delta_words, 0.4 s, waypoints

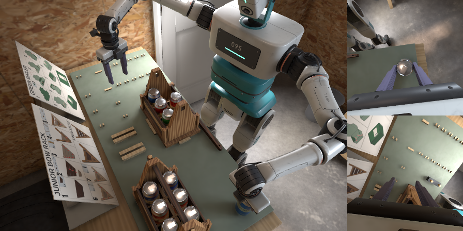R -251 761 838, 0 100 0, 65 0 76, 73. L 258 843 302, 24 96 14, 50 0 -87, 56. Base. Camera 967, 0 78 62, 100 0 0

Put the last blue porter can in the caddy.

R right 0 L left 46 up 75 away 122 ccw 19 close 6 B500500500
